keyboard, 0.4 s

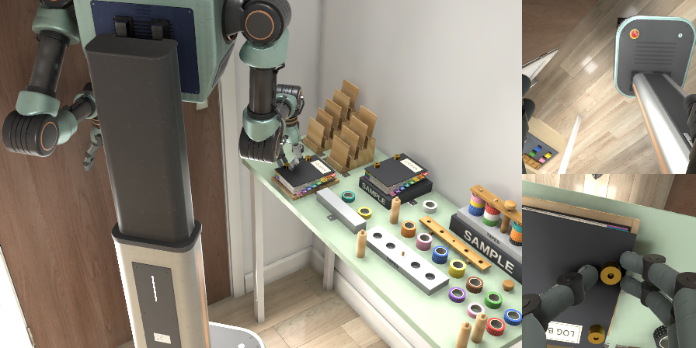R 61 1145 1647, 0 100 0, -71 0 70, 18, tips 0 -18 145, 12 18 147, -12 17 147. L -447 1067 1525, -1 100 0, 96 1 -27, 126, tips 0 75 145, 12 -74 147, -12 -74 147. Base. Camera 1206, -1 58 81, 100 2 0

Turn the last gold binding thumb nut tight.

R> w1 q48
